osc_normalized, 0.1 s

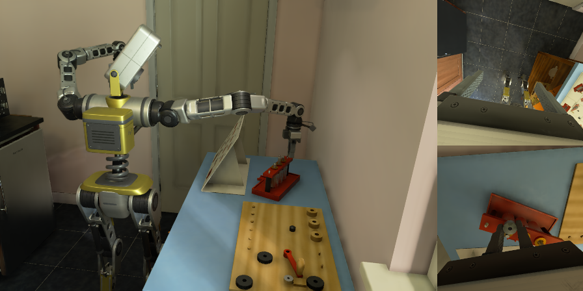R 210 -745 1019, -1 0 -100, -98 -17 1, 26. L 497 180 1227, 0 0 -100, 0 -100 0, 110. Base. Camera -1362 -619 1626, 93 13 -35, 14 -99 3

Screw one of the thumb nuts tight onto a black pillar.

[0.094, 0.015, -0.015, 0.000, -0.003, -0.037, 1.00, 0.000, 0.000, 0.000, 0.000, 0.000, 0.000, -1.00, 0.000, 0.000, 0.000]
